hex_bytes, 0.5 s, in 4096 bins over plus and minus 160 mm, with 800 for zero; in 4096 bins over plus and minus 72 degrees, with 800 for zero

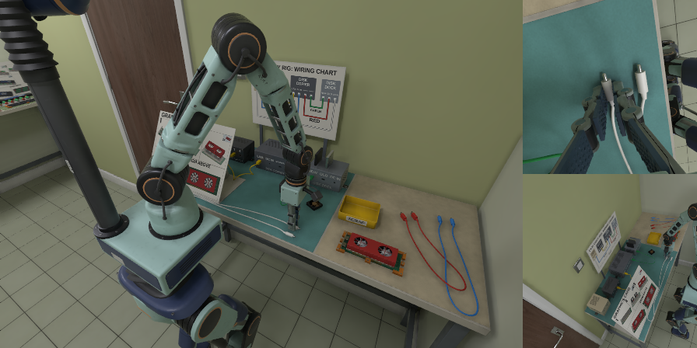R 97 657 666, 0 100 0, -50 0 -87, 10. Base. Camera 1527, -1 56 83, 100 2 0

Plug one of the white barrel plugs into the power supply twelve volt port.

7EC7FC652800800800FF7800800800
